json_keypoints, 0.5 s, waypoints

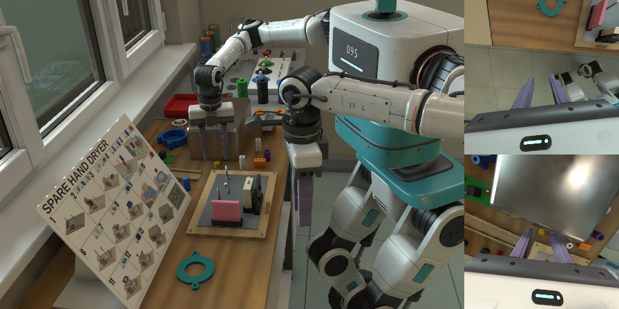R 435 -282 41, 0 0 -100, -97 26 0, 48. L 399 271 198, 0 0 -100, -26 -97 0, 40. Base. Camera 712 955 764, -22 -84 -50, -95 30 -8
{"right": {"points": [434.5, -281.8, 161.2, 467.4, -290.8, 41.2, 401.8, -273.2, 41.1]}, "left": {"points": [399.5, 270.1, 317.8, 391.3, 241.5, 197.8, 407.0, 299.6, 197.9]}, "base": [0.0, 0.0, 0.000]}

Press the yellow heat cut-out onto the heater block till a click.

{"right": {"points": [434.4, -281.3, 145.8, 467.2, -290.4, 25.8, 401.6, -272.9, 25.8]}, "left": {"points": [399.5, 270.1, 317.8, 391.2, 241.5, 197.7, 406.9, 299.7, 197.9]}}
